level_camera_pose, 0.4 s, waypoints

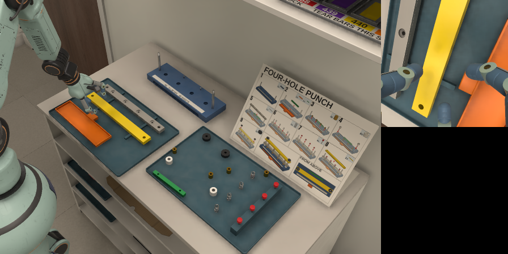R -359 1053 1125, 33 92 21, -78 39 -49, 58, tips 0 -37 146, 32 18 146, -32 19 146. Base. Camera 1125, 0 73 69, 100 0 0
R410763531533592521422539451058t500500500i500500500m500500500 B500500500

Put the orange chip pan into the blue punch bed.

R408766531529591529435541436058
